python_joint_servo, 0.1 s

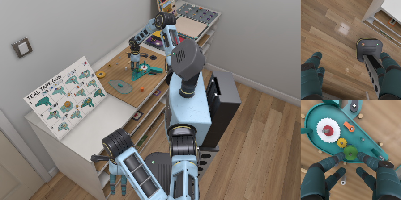R joints -19 133 -40 98 -31 39 58, 322 -571 52, 0 0 -100, -1 100 0, 22, tips 19 -19 131, 19 19 131, -19 19 131, -19 -19 131. L joints 169 85 -131 127 -62 115 -44, 303 329 297, 0 0 -100, 0 -100 0, 112, tips 19 66 131, 19 -66 131, -19 -66 131, -19 66 131. Torso joints 648. Base. Camera 227 640 1064, -2 -66 -75, -100 -3 6
right.servo_j([-0.331, 2.321, -0.692, 1.710, -0.533, 0.684, 1.010])
right.gripper.move(0.022)
right.move_thumb(0.019, -0.019, 0.131)
right.move_index(0.019, 0.019, 0.131)
right.move_middle(-0.019, 0.019, 0.131)
right.move_ring(-0.019, -0.019, 0.131)
left.servo_j([2.941, 1.486, -2.293, 2.222, -1.074, 2.013, -0.760])
left.gripper.move(0.112)
left.move_thumb(0.019, 0.066, 0.131)
left.move_index(0.019, -0.066, 0.131)
left.move_middle(-0.019, -0.066, 0.131)
left.move_ring(-0.019, 0.066, 0.131)
torso.move(0.648)
base.move(0.000, 0.000, 0.000)

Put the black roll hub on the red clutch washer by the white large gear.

right.servo_j([-0.277, 2.330, -0.735, 1.689, -0.537, 0.733, 0.955])
right.move_thumb(0.019, -0.020, 0.131)
right.move_ring(-0.019, -0.020, 0.131)
